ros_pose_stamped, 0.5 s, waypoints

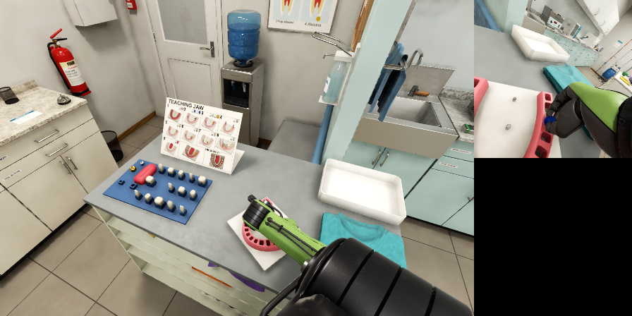R 291 -431 59, 2 -3 -100, -56 -83 1, 9, tips 15 35 124, 24 59 126, 6 59 124, -10 43 56. Base. Head -42 42. Camera 112 -56 781, 55 -50 -67, -67 -74 0
pose: {position: {x: 0.2912, y: -0.4306, z: 0.0586}, orientation: {x: 0.956, y: -0.292, z: 0.014, w: 0.009}}
gripper: {position: 0.0092}
thumb: {thumb_x: 0.0146, thumb_y: 0.0349, thumb_z: 0.1243}
index: {index_x: 0.0240, index_y: 0.0589, index_z: 0.1255}
middle: {middle_x: 0.0060, middle_y: 0.0593, middle_z: 0.1243}
ring: {ring_x: -0.0098, ring_y: 0.0429, ring_z: 0.0560}
base: {forward: 0.0000, left: 0.0000, turn_left: 0.000}
head: {pan: -0.732, tilt: 0.732}

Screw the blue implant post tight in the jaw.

pose: {position: {x: 0.2908, y: -0.4317, z: 0.0592}, orientation: {x: 0.988, y: -0.155, z: -0.002, w: -0.007}}
gripper: {position: 0.0230}
thumb: {thumb_x: 0.0152, thumb_y: 0.0272, thumb_z: 0.1245}
index: {index_x: 0.0237, index_y: 0.0668, index_z: 0.1256}
middle: {middle_x: 0.0060, middle_y: 0.0673, middle_z: 0.1247}
ring: {ring_x: -0.0099, ring_y: 0.0419, ring_z: 0.0580}
